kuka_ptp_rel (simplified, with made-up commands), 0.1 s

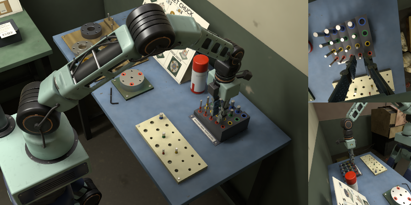R joints 26 49 25 88 -25 48 8, 584 -87 89, 1 1 -100, -1 -100 -1, 22. Torso joints 399. Base. Camera -52 -704 1080, 35 58 -74, 85 -52 -1

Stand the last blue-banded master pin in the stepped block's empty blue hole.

PTP_REL {A1 -0.03, A2 -1.47, A3 0.36, A4 0.77, A5 0.52, A6 0.65, A7 0.19}
GRIP(21.5)
